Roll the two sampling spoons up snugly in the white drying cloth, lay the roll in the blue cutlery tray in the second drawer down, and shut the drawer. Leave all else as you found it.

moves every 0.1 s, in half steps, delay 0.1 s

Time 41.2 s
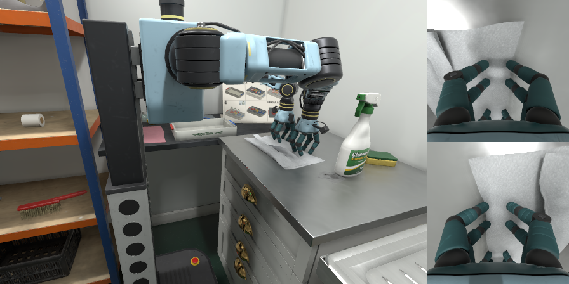C522 R593584442500600500406500465026t519478631i519521631m481521631r481479631e560502377 L581584475500600500594500535026t518520631i519478631m481479631r481521631e516502505

Rt500504500m500495500 Lt500496500i500504500m500505500
Rt500504500i500495500m500495500r500504500 Lt500496500i500504500m500505500r500495500
Rt500504500i500495500m500495500r500504500 Lt500496500i500504500m500505500r500495500
Rt500504500m500495500r500504500 Lt500496500i500504500m500505500
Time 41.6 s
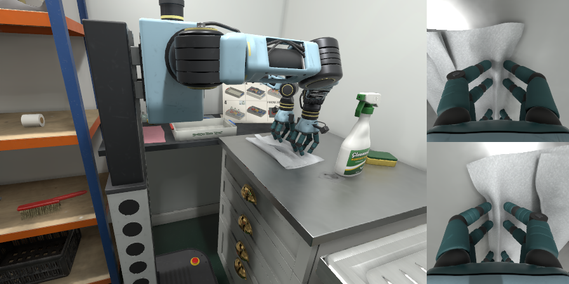C522 R593584442500600500406500465017t519483631i519516631m481516631r481484631e560502378 L581584475500600500594500535017t518516631i519482631m481484631r481516631e516502505

Rt500504500i500495500m500495500r500504500 Lt500496500i500504500m500505500r500496500
Rt500504500i500496500m500495500r500504500 Lt500496500i500504500m500504500r500496500
Rt500504500i500496500m500495500r500504500 Lt500496500i500504500m500504500r500496500
Rt500504500i500496500m500495500r500504500 Lt500496500i500501500m500504500r500496500
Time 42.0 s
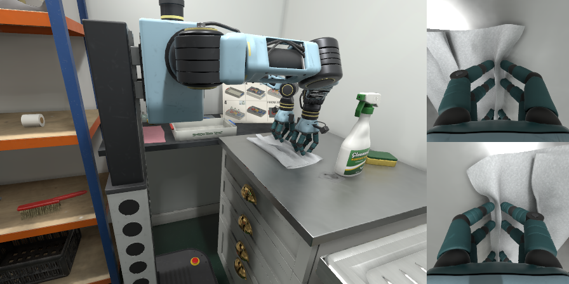C522 R593584442500600500406500465007t519488631i519511631m481511631r481488631e560502378 L581584475500600500594500535007t518511630i519487631m481489631r481511631e516502505

Rt500504500i500496500m500495500r500504500 Li500498500m500504500r500496500
Rt500504500i500496500m500495500r500504500 Lt500497500m500504500r500496500
Rt500504500i500496500m500495500r500504500 Lt500496501m500505500r500495500
Rt500505500i500495500m500494500r500499500
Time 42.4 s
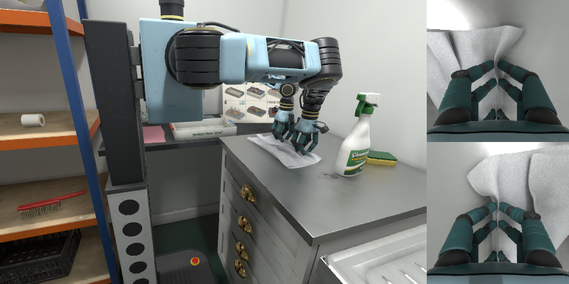C522 R593584442500600500406500465001t519491631i519508631m481507631r481491631e560502377 L581584475500600500594500535003t518507630i519487630m481492631r481508631e516502505

Rt500506499i500494499m500499499r500500499 Lt500496501m500501500r500499500
R499506499t500504499i500494498m500494498r500506498 Lt500498499i500502500m500505498r500495498
Rt500509495i500486493m500487493r500515494 Lt500493496i500511496m500513494r500486494
Rt500514493i500480489m500480489r500522490 Lt500489494i500518493m500521490r500479490
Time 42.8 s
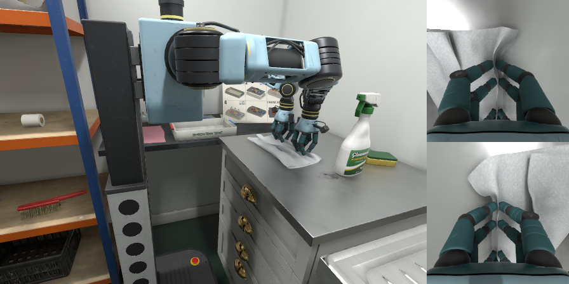C522 R593583442500600500406500465000t519492632i519508632m481506632r481489632e560502378 L581584475500600500594500535001t518503632i519486631m481492632r481509632e516502505

Rt500515492i500478488m500478488r500523489 Lt500487493i500520491m500523488r500477488
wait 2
R493486496500500500500 L491484497
R484466493 L484464493
R473446488e507452476 L472444489
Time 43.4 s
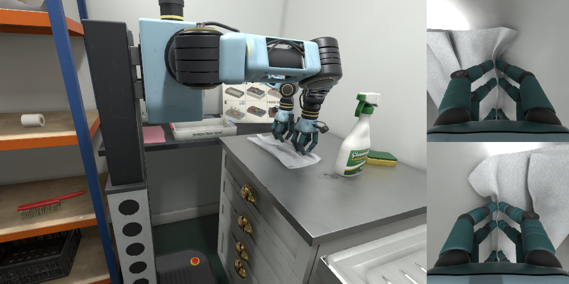C522 R592583442500600500406500465000t519492632i519508632m481506632r481491632e560502377 L581584475500600500594500535000t518503631i519487630m481492632r481508632e516502505

R456432482 L456432482
R433424471 L433424474
R413424466 L413424466e462450539
R396434457 L393436460e454448542
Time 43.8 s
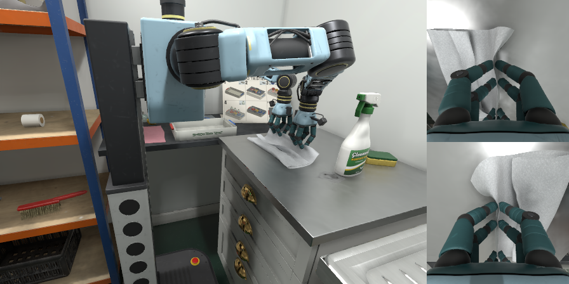C522 R587575440501600500406501465000t519492632i519508632m481507632r481491632e561493372 L575574473501600500594499535000t518503631i519487630m481492632r481508632e512496510

R384454453 L382454455
R379490452 L378490453
R385520455 L382520455
R403544461 L401544461
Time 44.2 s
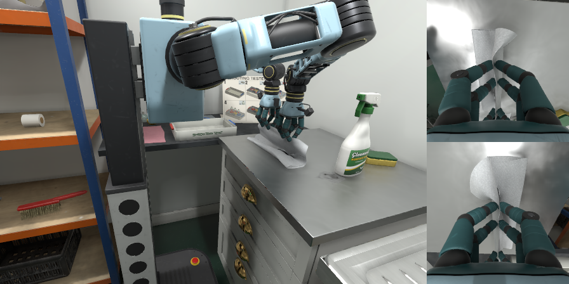C522 R570567434501600501406501465000t519492632i519507632m481507632r481491632e561483362 L559566466501600500594499535000t518503631i519487630m481492632r481508632e505489517

R423554470 L420554470
R442558477 L442558477e504518499
R456556482 L456558482
R469552486 L469552486
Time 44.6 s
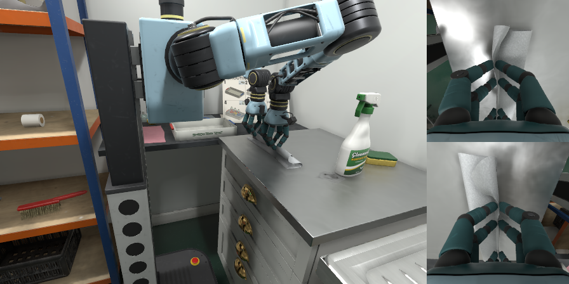C522 R558573429501600500406501465000t519492632i519507632m481507632r481491632e561484361 L546573462501600500594499535000t518503631i519487630m481492632r481508632e503491519

R479542490 L479542490t500488493m500522488
R489530494t500510495i500485492m500485492r500516492 L487528496t500493496i500514494m500516492r500484492
R494516497t500500498i500498497m500498497r500504497 L491516497t500504499i500505498m500503497r500497497
Rt500494499i500506499m500507499r500495499 Lt500511500i500498500m500494499r500506499
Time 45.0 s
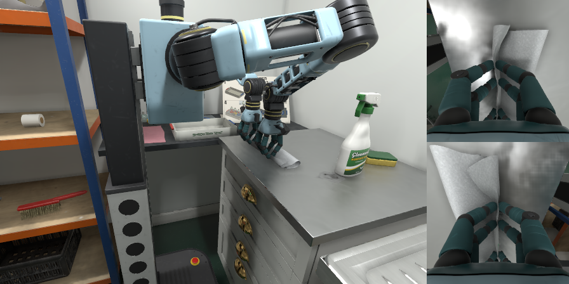C522 R553581427500600500406500465000t519492632i519508632m481507632r481491632e562487362 L541581460500600500594500535000t518503631i519487630m481492632r481508632e504494518

Rt500493500i500508500m500509499r500494500 Lt500512500i500497501m500492499r500507499
Rt500492500i500509500m500509499r500493500 Lt500510501m500491500r500508500
Rt500497500i500505500m500505500r500496500 Lt500504500m500495500r500504500
Lm500499500
